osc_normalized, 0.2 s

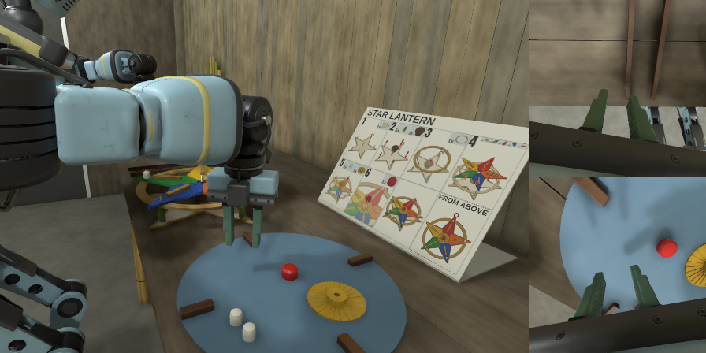R 456 -438 67, 0 -1 -100, 82 -58 0, 36. L 397 337 157, -1 0 -100, -20 -98 0, 28. Base. Camera 265 -899 338, 43 85 -30, 90 -44 3

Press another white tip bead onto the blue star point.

[-0.154, -0.299, -0.024, 0.005, -0.005, 0.087, 0.35, 0.000, 0.000, 0.000, 0.000, 0.000, 0.000, 0.50, 0.000, 0.000, 0.000]
